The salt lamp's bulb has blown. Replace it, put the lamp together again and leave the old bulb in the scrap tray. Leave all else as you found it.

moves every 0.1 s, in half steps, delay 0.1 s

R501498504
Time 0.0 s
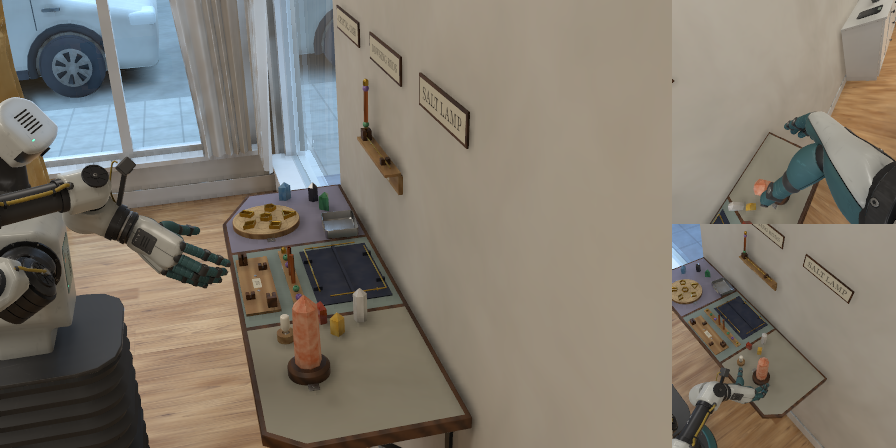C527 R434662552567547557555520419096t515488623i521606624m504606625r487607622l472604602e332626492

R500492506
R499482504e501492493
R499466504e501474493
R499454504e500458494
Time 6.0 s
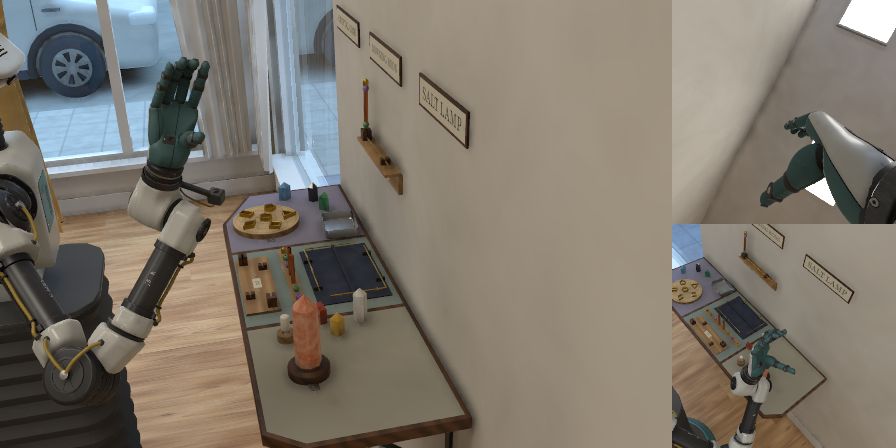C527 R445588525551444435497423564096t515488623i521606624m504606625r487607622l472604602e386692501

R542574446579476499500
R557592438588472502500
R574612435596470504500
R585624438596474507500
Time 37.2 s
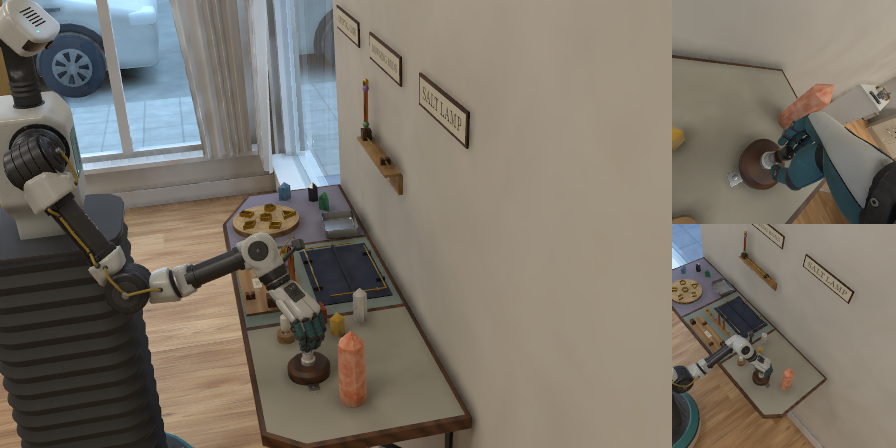C527 R472743594501600501571500430032t515524624i521570626m504569625r488570622l472572609e376715612

R499496501500606503500
R499494501500600503500
R497494500500588503500t500505500i500493499m500496500r500494500l500495500
R497494500499574501500
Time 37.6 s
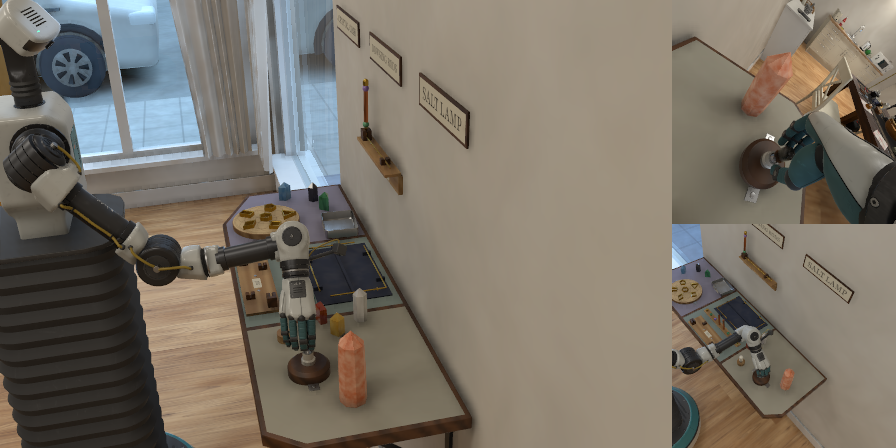C527 R473743594501600501501501400031t515524624i521570626m504569625r488570622l472572609e392703623

R497496500499558501500t500505500i500494500m500496500r500494500l500495500
R496496501500548500500t500504500i500496500m500496500r500495500l500494500
R496494501500530500500t500504500i500501500m500496500
R496494501500512500500t500504500m500495500
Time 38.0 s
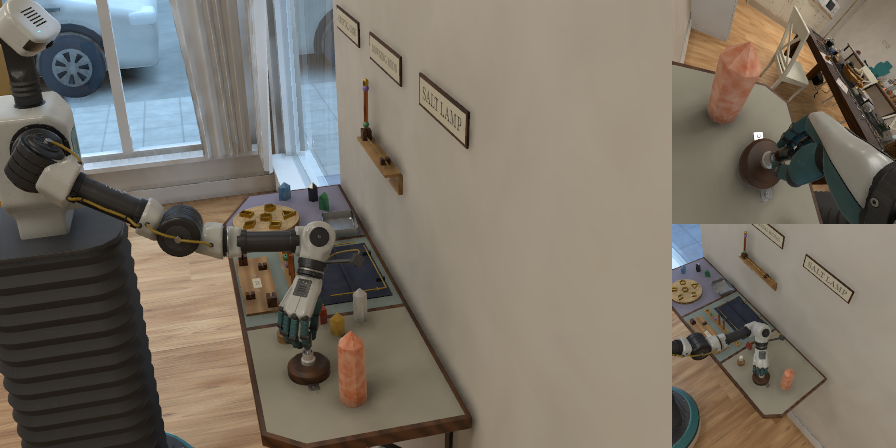C527 R473743593500600500456500410020t515529624i521564626m504565625r488563622l472566609e404687626

Rt501507498i500494499m500499499r500497500l501497500
Rt502516494i500488497m500497498
R497496503500496500500t502519493i500488497m500496498
R497496503500478500500t501516494m500495498
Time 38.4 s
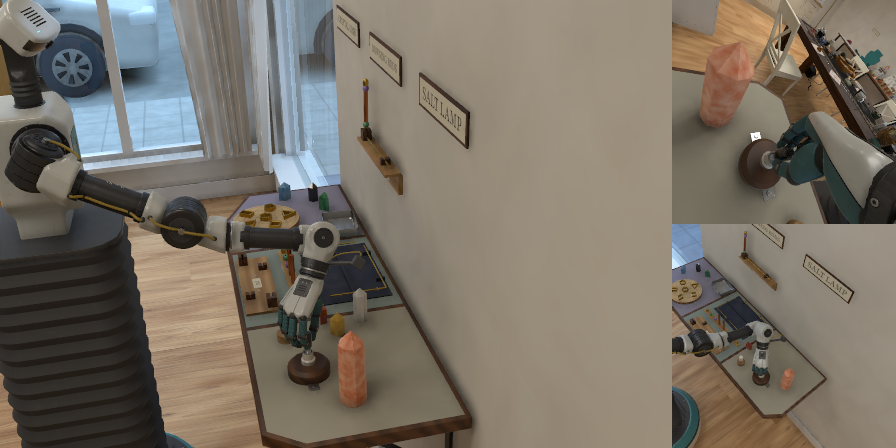C527 R473743593500600500451500413016t516533624i521563625m504564625r488560622l473561610e405684626

R497496503500460500500t501516494i499488496m500494498r500498500l500498500
R494494503500450500500t501515495
R494494503500434500500
R496496504500420500500
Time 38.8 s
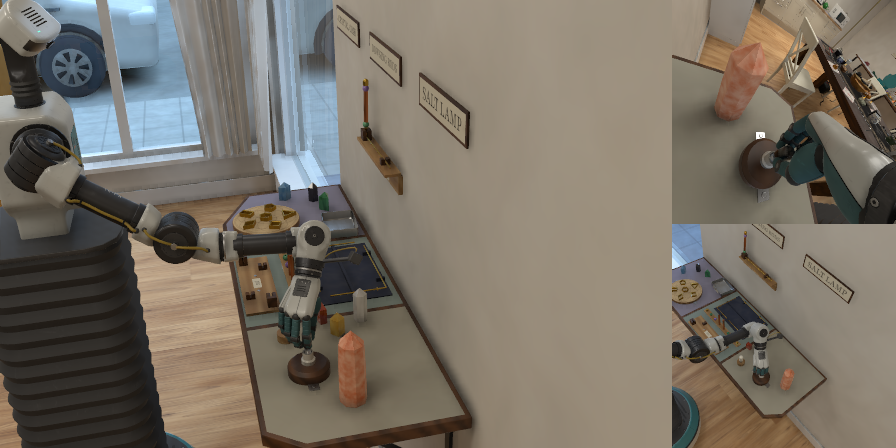C527 R473743594500600500473500404014t516534623i521562625m503563625r488558622l473560610e399695625

R496496504501408499500t500518494i499487496m501494498
R496496504501396499500t500519493m501493498
R494496503499390499500t500516494i499488496m501494498
R496496501499388499500t500516494
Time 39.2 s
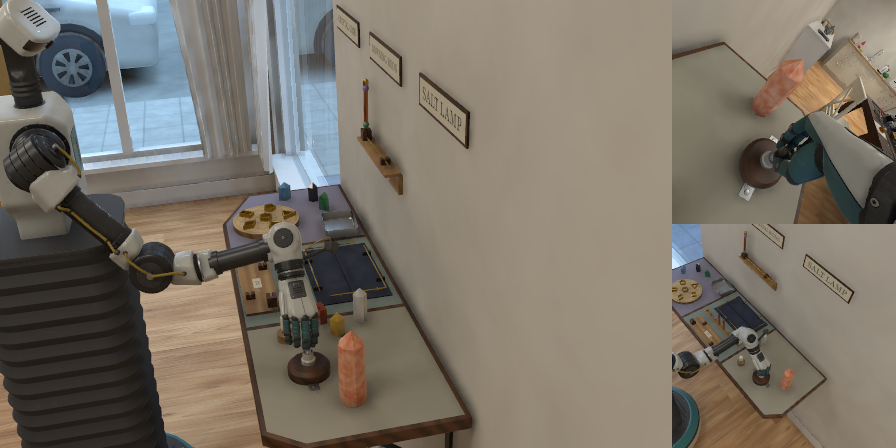C527 R472743594500600501538501407014t516534624i521562625m504563625r488557622l473559609e384710619

R496496501500388500500
R496496501500386500500t500515495
R496496501501388499500
R496496501503388500500i499489497
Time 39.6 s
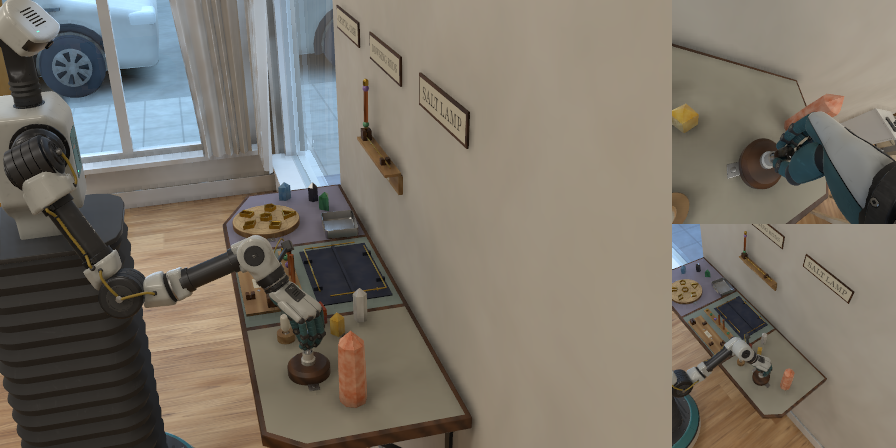C527 R472743594500600499594500465014t516534624i521562625m504563625r488557622l473559609e371716603

R497496500503392500500
R497496500503400500500t500514495i499490497m501495498
R497496500501406501500t500513496
R499496501501406501500t500512496i500491497
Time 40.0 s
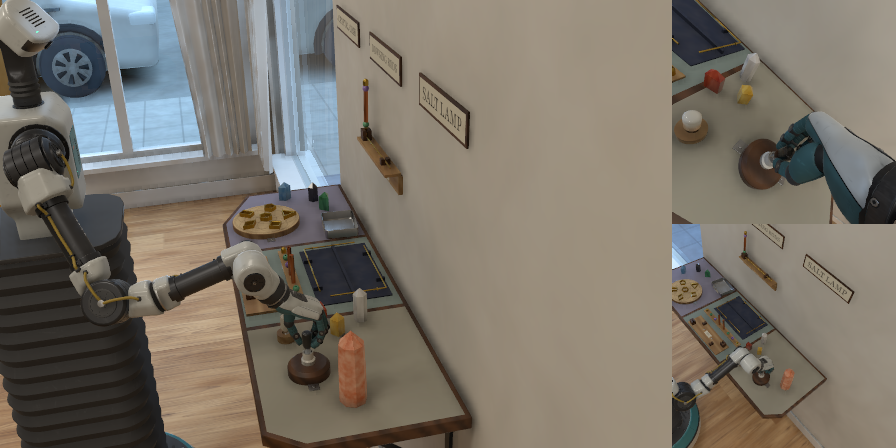C527 R471743594500600499591500541014t515534624i521561626m504563625r488557622l473559609e372708585

R500496500500406500500
R499496499501410499500i500492497
R500496500501420499500m500496499
R499496501500436500500t500508497i499495498m500498499
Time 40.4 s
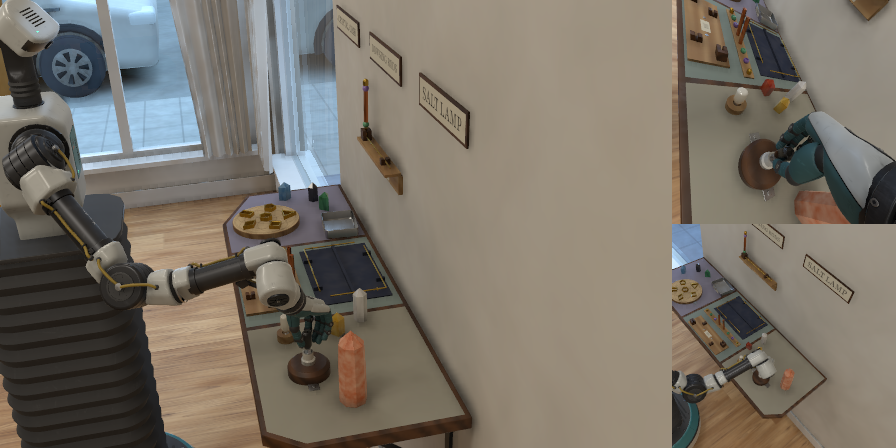C527 R471742593500600500545500589014t515533624i522561625m504563625r488557622l473559609e385698586

R497494503500462500500t500501500i500499500m500499500
Rt500498500i500502500m500502500r500502500l500502500
Rt499497500i500504500m500504500r500504500l500504500
R499496501499514501500t499494500i500509500m500508500r500509500l500508500
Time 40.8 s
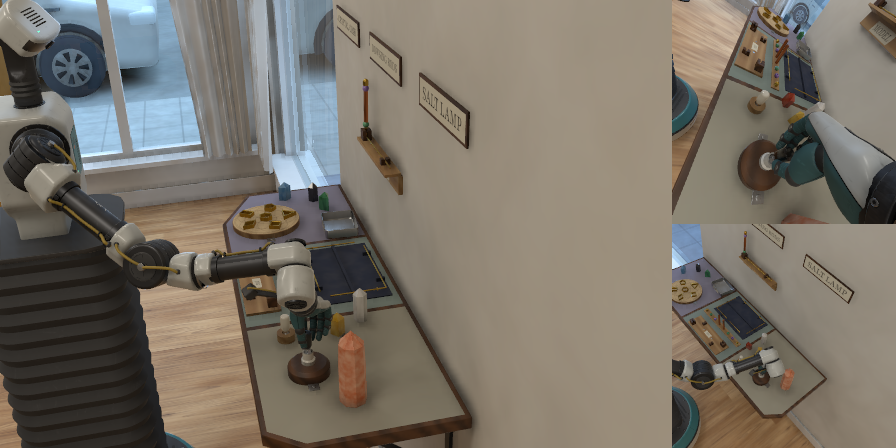C527 R471742593500600501516499599017t516531624i522561625m504563625r488558622l473559609e395690592

R499498501499542501500t499493500m500506500r500509500l500509500
R496498501499566499500i500505500r500509500l500509500
R494496503499580499500t500498500
R496494504500588500500
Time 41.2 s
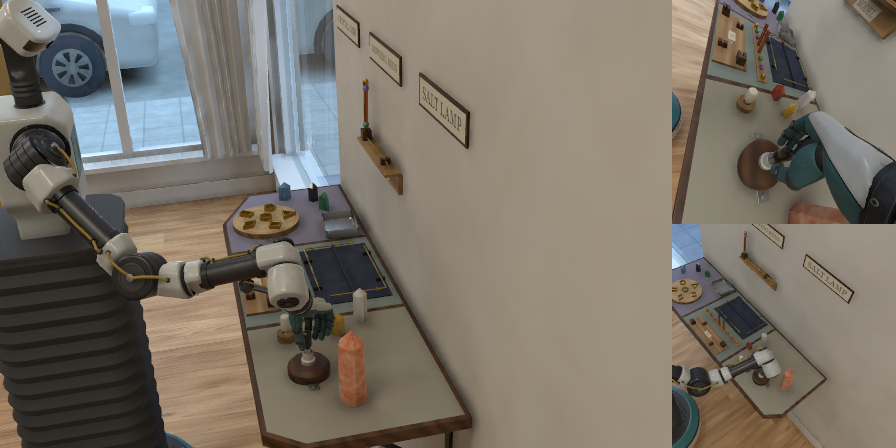C527 R472743594500600500542500591032t515524624i522570625m504570625r487568622l473569610e387697587

R497496506501594499500
R500498506501594499500
R500498506500596500500
R501496504500600500500
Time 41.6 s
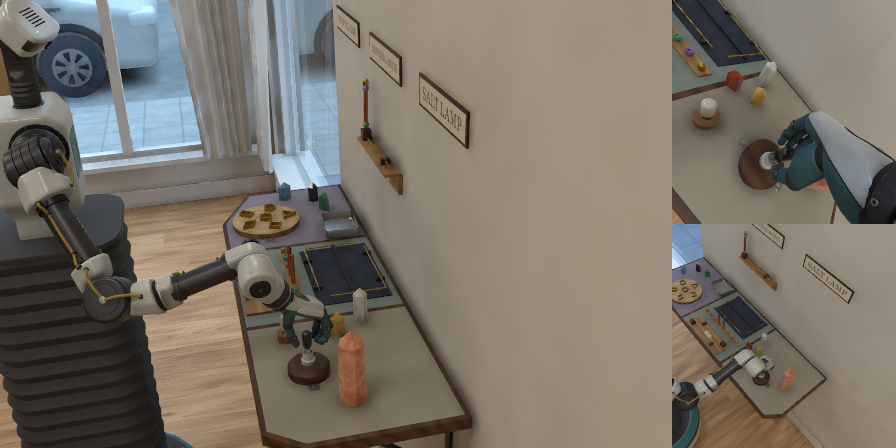C527 R471742594500600500589500545032t515523624i522570625m504570625r487570622l473572610e372707584

R501498504500606500500
R500498503500610500500
R500498503499614501500
R501498501499616501500
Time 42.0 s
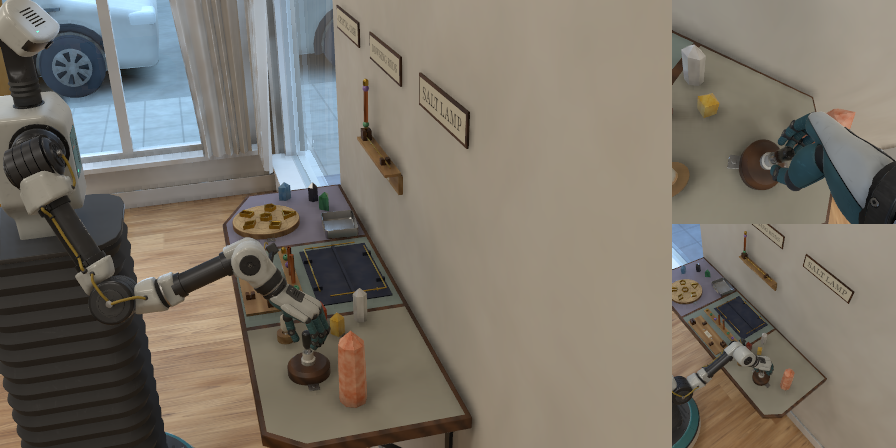C527 R472742594501600501596500472032t515524624i522570625m504570625r487570622l473572610e370715600

R503498503499612501500
R501498501500612503500
R500496500499610504500
R499496501499602504500
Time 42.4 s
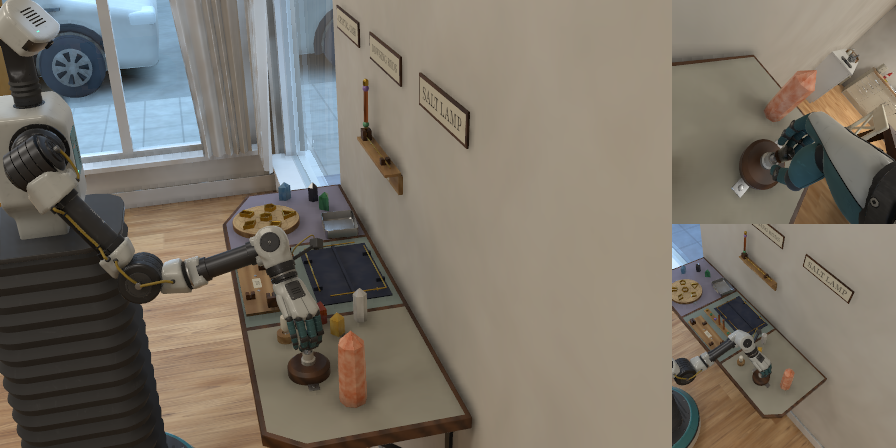C527 R472742594501600501544501410032t515524624i522570625m504570625r487570622l473572610e382712618

R499496501499596501500t500503500i499498500m500498500r500497500l500498500
R497494500499582501500t500505500i499490500m500490500r500494500l500495500
R497494500499564501500t500505500m500493500
R497494500500554500500t500504500i500495500r500494500l500495500
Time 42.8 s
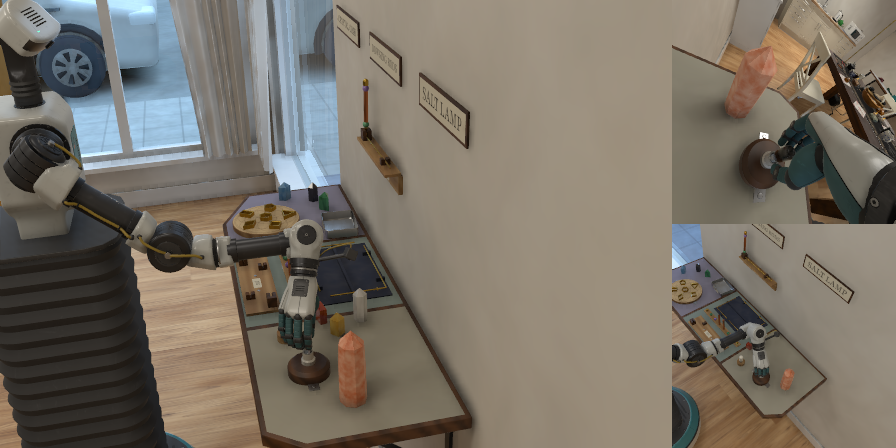C527 R473742594500600500476500403027t515526624i521567625m504567625r487568622l473570610e398696625

R496496501500538500500t500504500i500501500m500501500r500495500l500495500
R494496503500516500500t500504500
Rt500502500i500499500m500499500r500497500l500496500
Rt501510497i500492498m500495499r500496500l500496500
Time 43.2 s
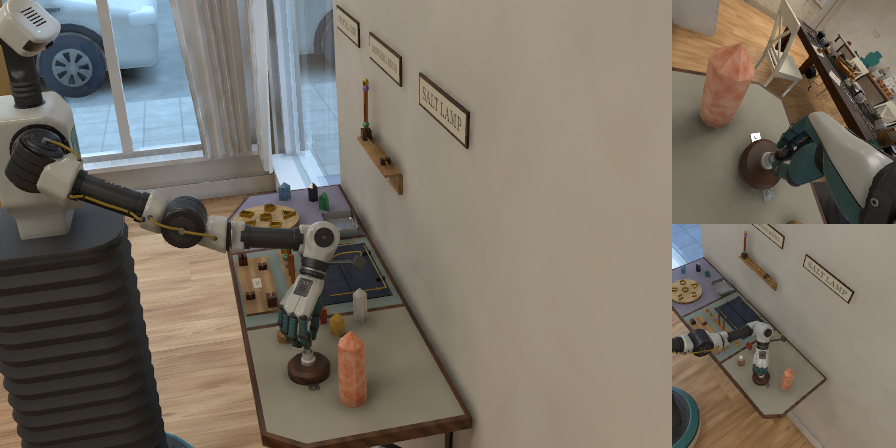C527 R473743593500600500451500413019t515531624i521564626m504565626r487561622l472564610e406684626

Rt502518493i500487496m500493497
Rt502518493i499487496
R497494503500494500500
R497494503500474500500t501518494i499487496m501493498r500499500l500498500
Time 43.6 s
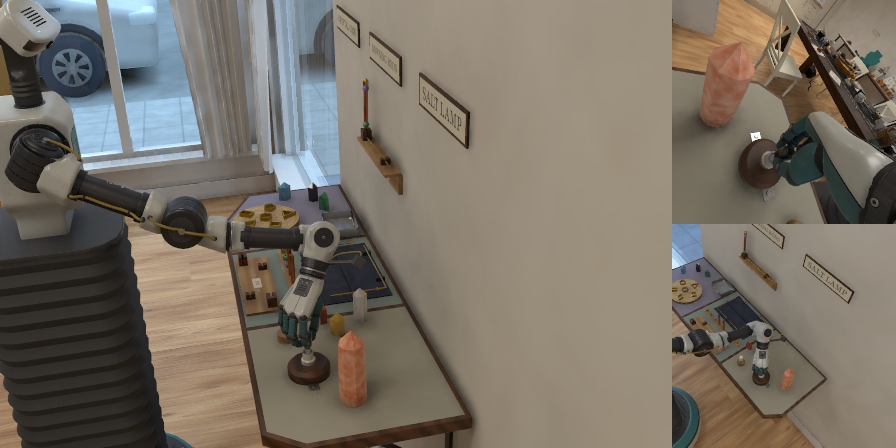C527 R473743594500600500452500412014t516534623i521562625m504563625r488557622l472560610e405684626

R496494504500456500500
R496494504501444499500t501517494
R496494504501430499500t501516494i499488496
R497494503500416500500
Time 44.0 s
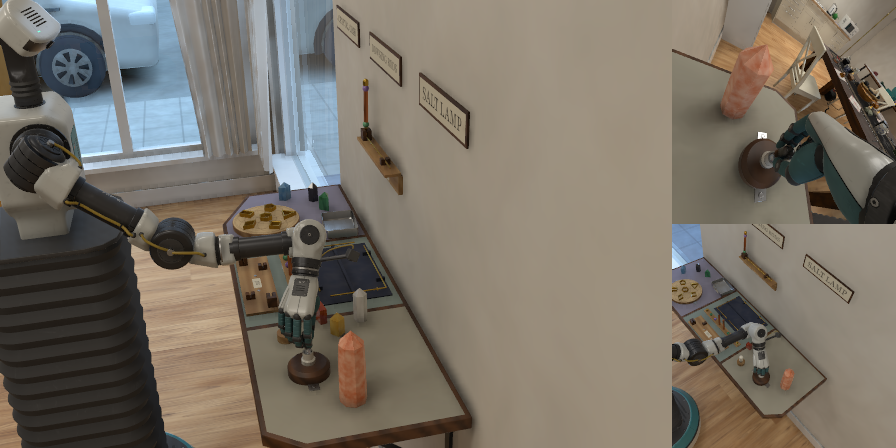C527 R473742594500600501483501401014t516534623i521562626m504563626r488556622l472558610e398696625

R496494504500404500500m500493497
R496494504500394500500t501515495m500494498
R494494503500388497500t500514495i499489496
R496494501501388499500
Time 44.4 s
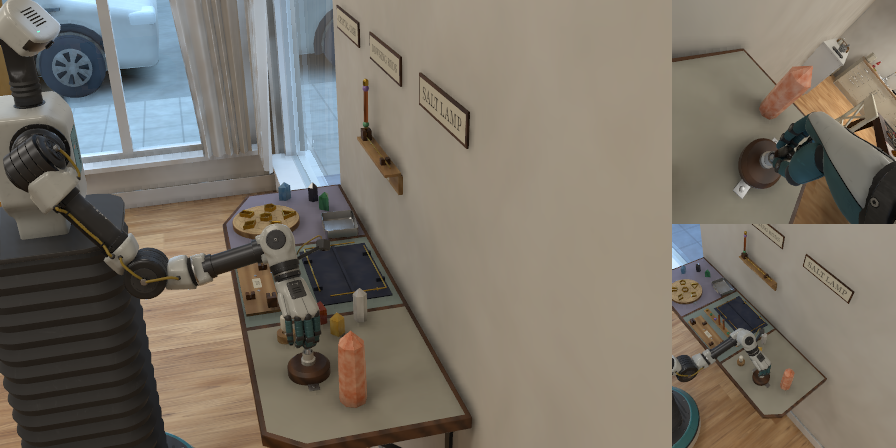C527 R472742594499600500553501415014t516534623i521562626m504563625r488556622l472558610e382711618

R496494501500386500500t500513496i499489497
R496494501500386500500
R496494501501390499500i500490497m500495498
R496496501503390500500t500512496i500491497
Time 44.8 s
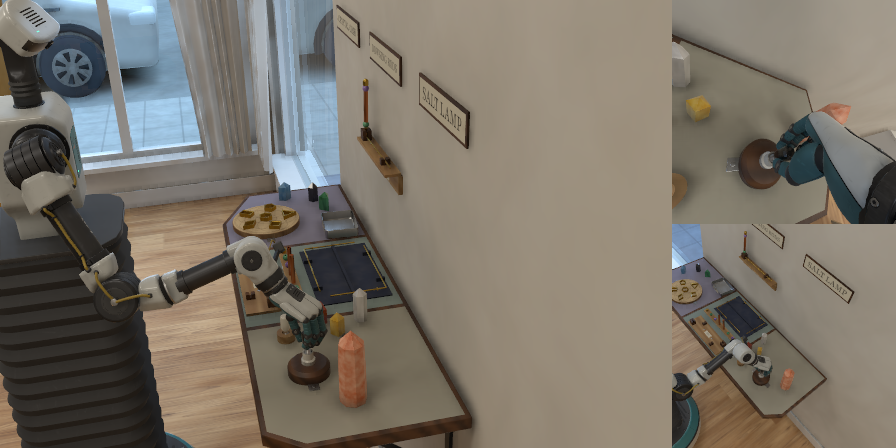C527 R472742594499600499598500481014t516533624i521562626m504563625r488556622l472558610e371715601

R496494501503396500500t500511496m500496498
R497494500503402500500i499493498
R497494500503406500500
R497494500501406499500t501514495i499492497m501495498
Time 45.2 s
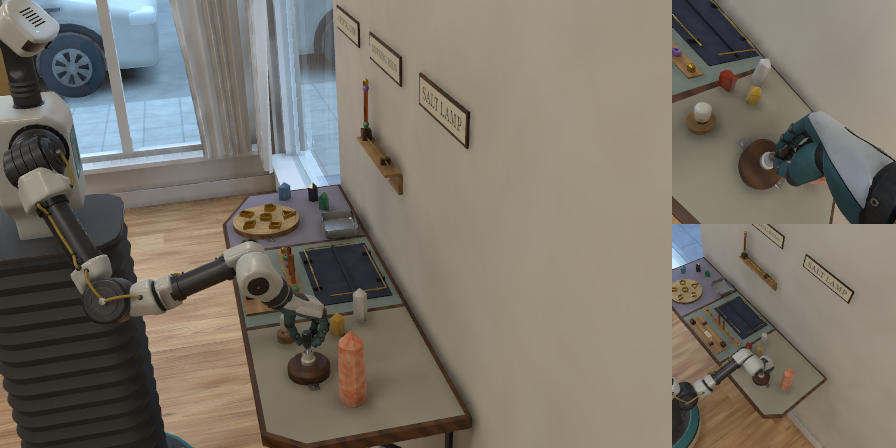C527 R471742594500600500584501554014t515533624i521561625m503562625r488556622l472558610e372707585

R499494499500408500500t502516495i499490497
R500494500500414500500
R500494500500422500500t501517494m501494498r500499500
R499494501500442500500t500508497i500495498m500497499
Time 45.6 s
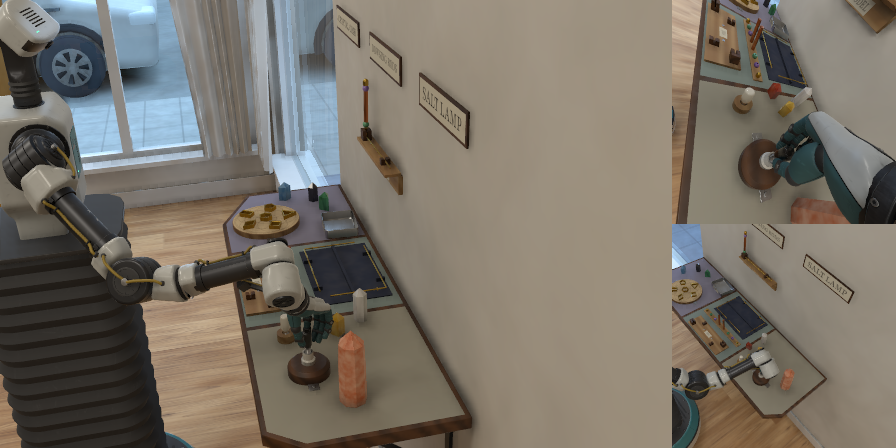C527 R471742593500600500535500594014t516533624i521561626m504562625r488556622l472558610e387697587

R497494503500470500500t499500500i500500499m500501500r500501500
Rt499498500i500502500m500503500r500503500l500503500
R497494503500502500500t499496500i500505500m500505500r500506500l500505500
R497496503499524499500t499493500i500508500m500507500r500512500l499512500
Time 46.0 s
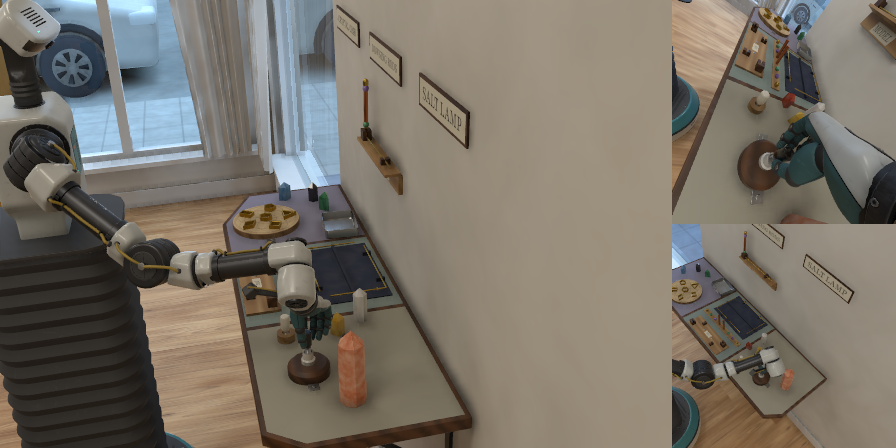C527 R471742593500600501516499599018t516530624i521563625m504564625r488558622l472559610e395690592

R497498503497550500500t499493500m500505500r500512500l500508500
R496498501499570501500l501509500
R496496501500584500500t500499500
R496496504501592499500l500503500
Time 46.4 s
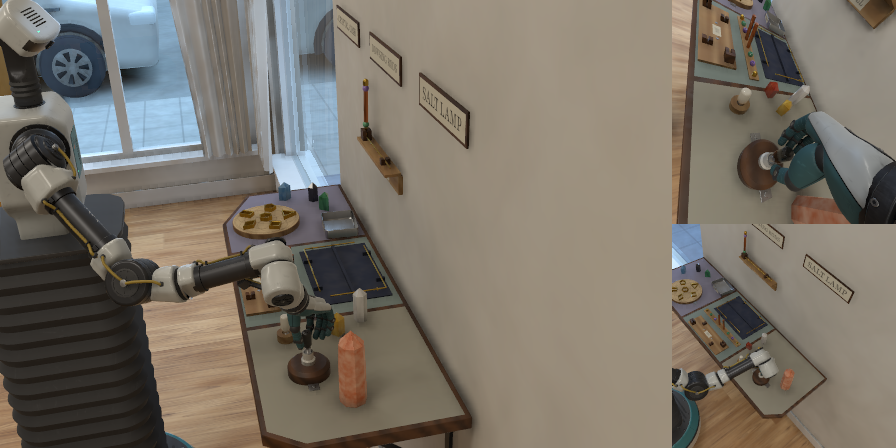C527 R471742593499600499552501585032t515523624i521570625m504570625r487570622l473571610e386698586

R497496506501594499500
R500496506501594499500
R500498506500598500500
R501498504500604500500
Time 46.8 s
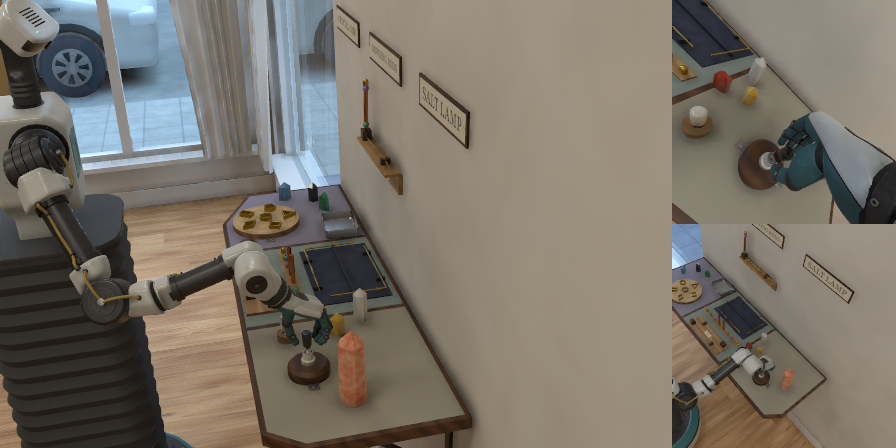C527 R471742594500600500594500533031t515524624i521570625m504570625r487571622l472572610e372708585

R501498504499608501500
R501498504499612501500
R501498501499612501500
R501498501499614501500
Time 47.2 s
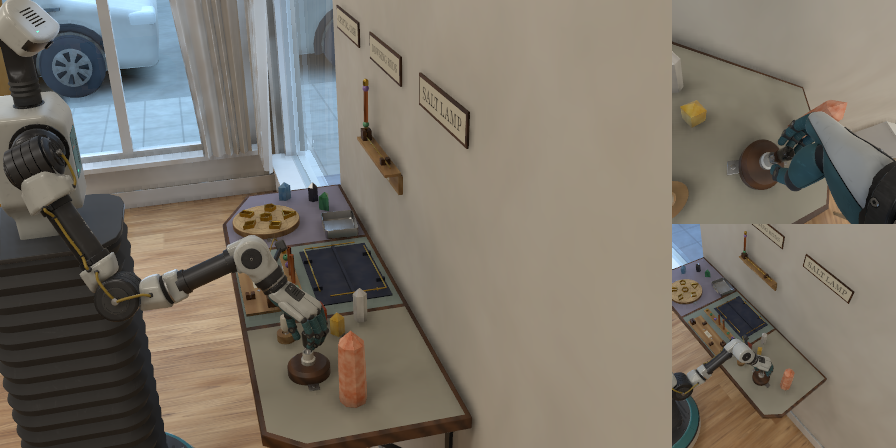C527 R472742594500600501590500456031t515524624i521570625m504570625r487571622l472572610e371716602

R501498501499614501500
R500498503499614501500
R499498501500608503500
R499496501500600503500
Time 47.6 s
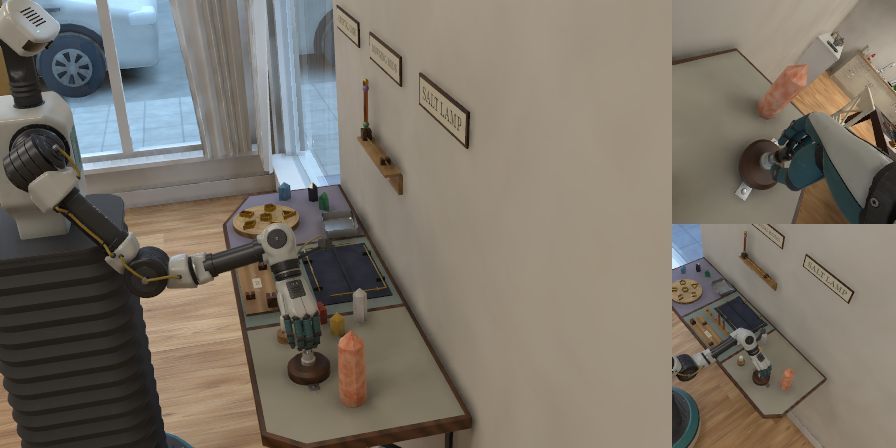C527 R473742594501600501529500404031t515524624i521570625m504570625r487571622l472572610e383711619

R499494501500590503500t500505500i500495500m500495500r500494500l500495500
R497494500499576501500t500509500i500490500
R497494500499562501500t500506500i500496500m500495500r500494500l500495500
R496494501500550500500i500495500m500495500r500494500l500494500
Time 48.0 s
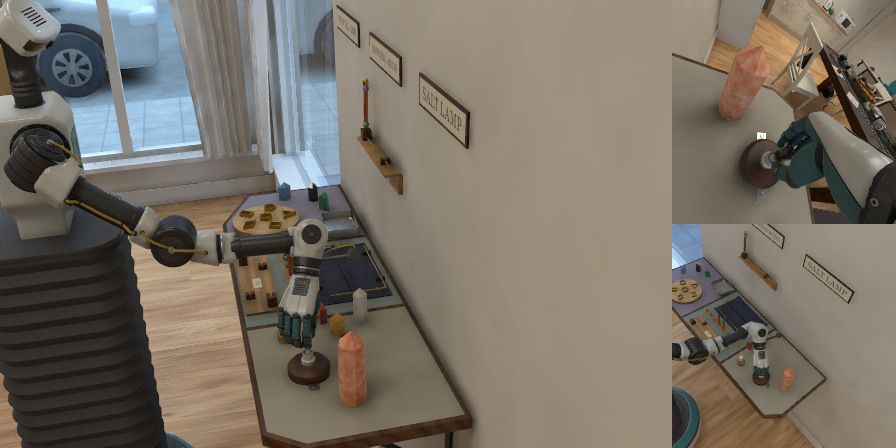C527 R473742594500600500469500405020t515530624i521564625m504566625r487566622l472568610e399695625

R496494501500530500500t500502500i499500500m500495500
Rt500499500i500499500m500499500r500495500l500495499
R496496504500502500500t500509497i499495498m500498498
R496496504t502521492i499488496m501494497
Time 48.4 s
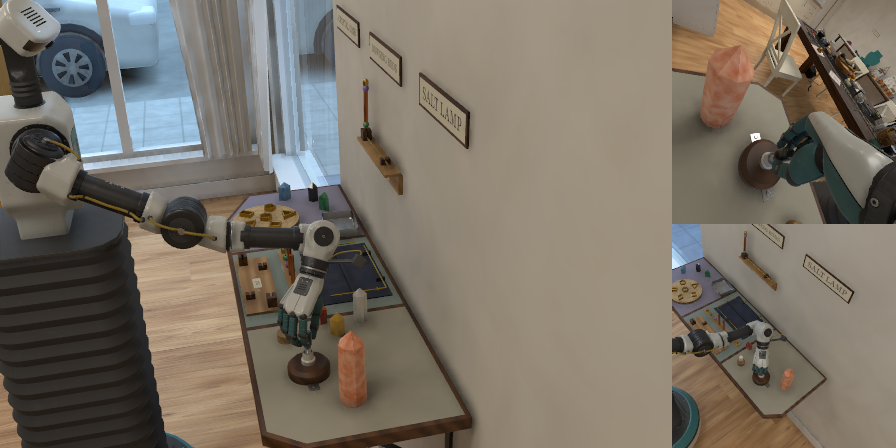C527 R473742593500600500451500413018t515531624i521563626m504564626r487560622l472562609e405684626

Rt502521492
R496494501500496500500t503526489i499484494m501492497
R496494501500478500500t502524490
R496494501500460500500t501519493i500486495m500493497
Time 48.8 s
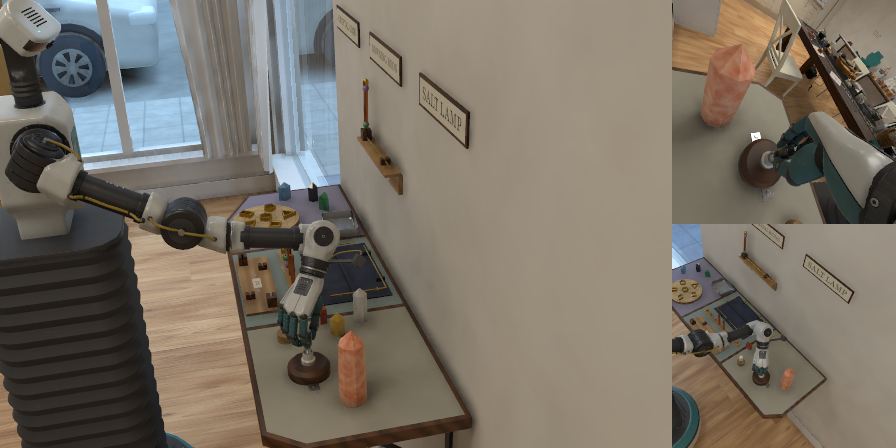C527 R473742594500600500453500411014t516535623i521563625m504564625r487559622l472561609e405685626

R494494503500446500500t501517493i500487495
R496496504500432500500t501516494i500488496
R497496503501418499500t501515495i499489497m501494498
R496494501501406499500t501517494i499488496
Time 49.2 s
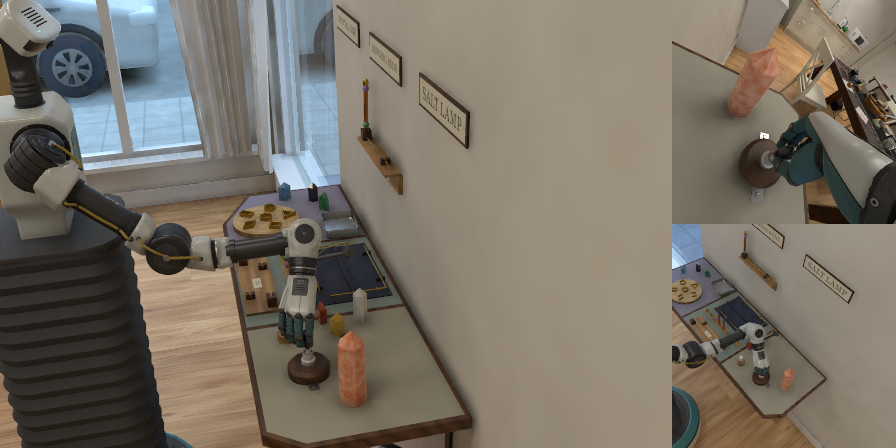C527 R473742594499600500496500400014t516535623i522562625m504564625r487559622l472561609e395699624

R494494503499398499500t500514495i499490497
R496496504499390499500t501517494i499489496
R496496501500388500500t501518493i499488496m500493497
R496496501500386500500t501520492i499487495
